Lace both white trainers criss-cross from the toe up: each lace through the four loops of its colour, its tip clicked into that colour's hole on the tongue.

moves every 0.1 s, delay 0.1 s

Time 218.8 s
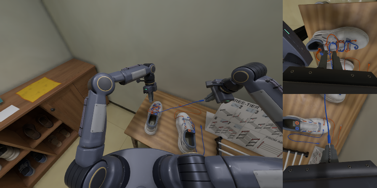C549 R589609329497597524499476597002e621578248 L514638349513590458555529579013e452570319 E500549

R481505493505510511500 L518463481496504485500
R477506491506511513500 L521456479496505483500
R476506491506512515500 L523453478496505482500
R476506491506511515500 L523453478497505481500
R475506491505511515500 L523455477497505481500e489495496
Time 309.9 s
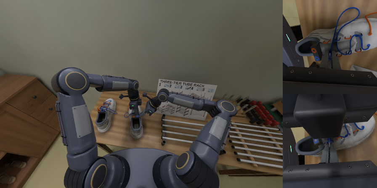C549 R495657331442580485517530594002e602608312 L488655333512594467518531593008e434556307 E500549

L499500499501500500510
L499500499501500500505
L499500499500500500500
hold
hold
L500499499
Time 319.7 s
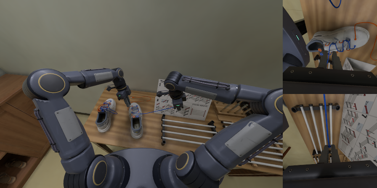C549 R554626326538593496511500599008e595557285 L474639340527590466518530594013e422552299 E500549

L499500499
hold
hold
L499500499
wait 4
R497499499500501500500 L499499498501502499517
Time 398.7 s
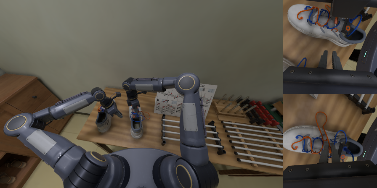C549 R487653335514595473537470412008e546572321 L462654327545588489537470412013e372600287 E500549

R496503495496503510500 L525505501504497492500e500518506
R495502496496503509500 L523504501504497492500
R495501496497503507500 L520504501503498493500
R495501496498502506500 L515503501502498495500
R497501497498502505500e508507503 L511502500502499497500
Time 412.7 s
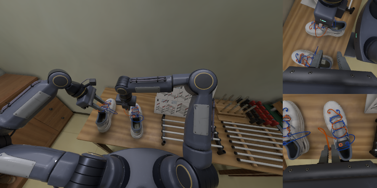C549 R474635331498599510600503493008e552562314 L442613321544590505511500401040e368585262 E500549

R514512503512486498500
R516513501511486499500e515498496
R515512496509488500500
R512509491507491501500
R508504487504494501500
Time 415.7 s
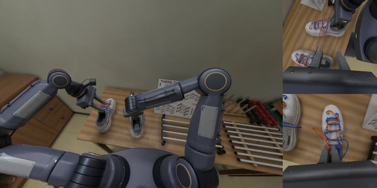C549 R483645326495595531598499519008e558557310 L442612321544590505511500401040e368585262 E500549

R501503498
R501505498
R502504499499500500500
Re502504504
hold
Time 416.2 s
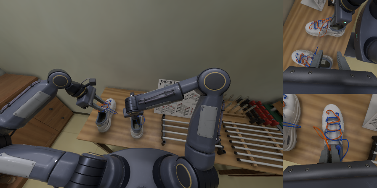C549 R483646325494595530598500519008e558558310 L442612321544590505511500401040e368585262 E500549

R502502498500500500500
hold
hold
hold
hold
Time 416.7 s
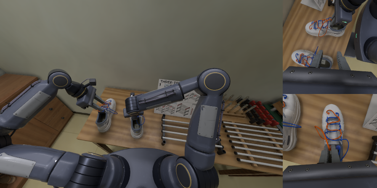C549 R483646325494595531598500519008e558558310 L442613321544590505511500401040e368586262 E500549

hold
R501506499
R501510499
R502511499
R502511499
R502513499
R502512499
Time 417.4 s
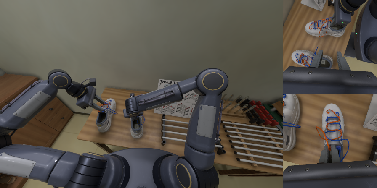C549 R483647326494595531598500519008e557559311 L441613321544590505511500401040e368586263 E500549

R502509499
hold
hold
hold
hold
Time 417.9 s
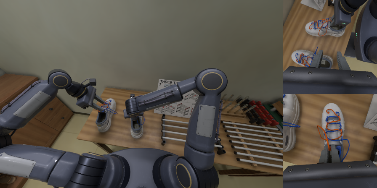C549 R483648326494595531598500519008e557559312 L441613321544590505511500401040e368586263 E500549

R502506499
R502502499
R502500499
R502498499
R501499499
R501500499500500500510
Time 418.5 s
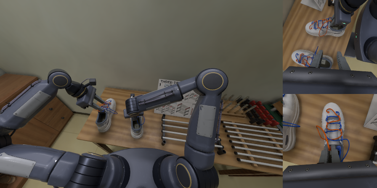C549 R483648325494595530598500519008e557559311 L442612321544590505511500401040e368585262 E500549

R501501498
hold
hold
R501499499
R501494498
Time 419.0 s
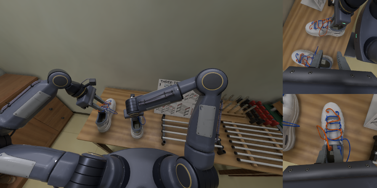C549 R483648325494595530598500519018e557559311 L442613321544590505511500401040e368585262 E500549

R501488495
R503480492e507493492
R507473489e512490487
R513468489499500500500e519487482
R520467491497499499500e525487478
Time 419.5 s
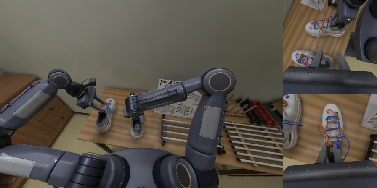C549 R484641322494595530598500519018e560556307 L442613321544590505511500401040e368585262 E500549

R531471497494497498500e534491477
R542475504491495497540e540497478
R549478508489494496540e541501478
R550479509489493496540e536503478
R549479509489493496540e531503480
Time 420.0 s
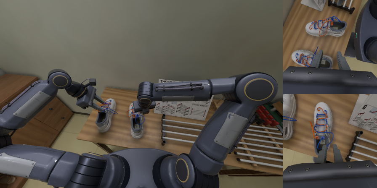C549 R501627322496598518597499525018e578552296 L442613321544590505511500401040e368586262 E500549

R548479509489494497540e526504483
R540483507490495498540
R530488505493496498527
R515493502
R505497500499500499500
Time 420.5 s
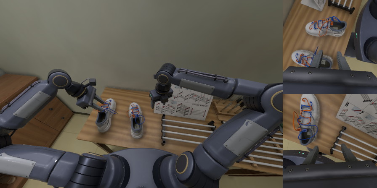C549 R522617327499600501594500535070e590554287 L441613321544590505511500401040e368586262 E500549

R501500499
hold
hold
hold
hold
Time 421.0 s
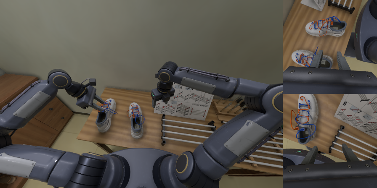C549 R523617327500600500593500535070e590553287 L441613321544590505511500401040e368586262 E500549

hold
hold
hold
hold
hold
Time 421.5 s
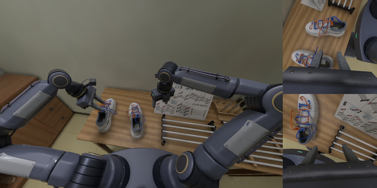C549 R523617327500600500593500535070e590553287 L441613321544590505511500401040e368586262 E500549

done
